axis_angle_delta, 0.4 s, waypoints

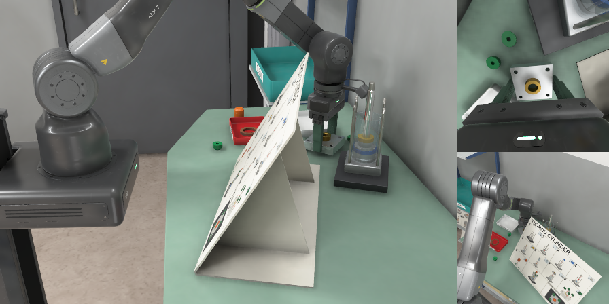R 625 145 23, 0 0 -100, -55 -83 0, 76. Base. Camera 373 -956 531, 1 90 -44, 100 -2 -2

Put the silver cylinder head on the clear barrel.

position: 0.0 -0.2 5.0; rotation: -0.07 0.14 0.99 1.0; gripper: 6.6
base: 0.0 0.0 0.0
